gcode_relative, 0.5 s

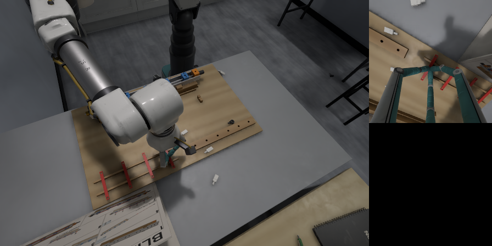R 654 -370 33, 0 0 -100, 1 -100 0, 0, tips 0 -9 199, 5 3 199, -4 3 199. Base. Camera 850 -419 607, -43 23 -87, 43 90 3

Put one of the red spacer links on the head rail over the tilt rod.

G91 G1 X-52.0 Y28.6 Z33.0 A0.0 B-0.3 C17.9 S0.0
M100 (thumb) 0.0 3.5 -1.4
M100 (index) -5.1 -3.0 -1.8
M100 (middle) 4.4 -2.9 -2.8
